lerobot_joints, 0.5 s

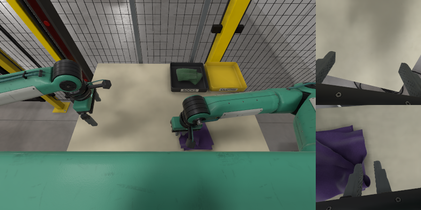R joints 64 39 -94 137 -119 86 92, 326 -99 867, -1 9 -100, -10 99 9, 20. L joints 71 65 -82 135 78 -90 -13, 394 264 945, -1 1 -100, -99 -11 1, 110. Torso joints 664. Base. Head 0 58. Camera 123 1 1439, 52 0 -85, 0 -100 0
{"right_j1.pos": 63.7, "right_j2.pos": 39.2, "right_j3.pos": -93.9, "right_j4.pos": 136.5, "right_j5.pos": -119.0, "right_j6.pos": 85.7, "right_j7.pos": 92.1, "right_grip.pos": 18, "left_j1.pos": 70.8, "left_j2.pos": 64.8, "left_j3.pos": -82.0, "left_j4.pos": 135.4, "left_j5.pos": 77.8, "left_j6.pos": -89.6, "left_j7.pos": -13.5, "left_grip.pos": 100, "t1.pos": 663.8, "forward.pos": 0.0, "left.pos": 0.0, "turn_left.pos": 0.0, "pan.pos": 0.0, "tilt.pos": 58.5}

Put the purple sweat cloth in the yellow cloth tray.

{"right_j1.pos": 63.9, "right_j2.pos": 50.8, "right_j3.pos": -92.4, "right_j4.pos": 140.5, "right_j5.pos": -117.4, "right_j6.pos": 83.5, "right_j7.pos": 87.4, "right_grip.pos": 37, "left_j1.pos": 70.8, "left_j2.pos": 64.8, "left_j3.pos": -82.0, "left_j4.pos": 135.5, "left_j5.pos": 77.7, "left_j6.pos": -89.6, "left_j7.pos": -13.4, "left_grip.pos": 100, "t1.pos": 663.8, "forward.pos": 0.0, "left.pos": -0.2, "turn_left.pos": 0.0, "pan.pos": 0.0, "tilt.pos": 58.5}
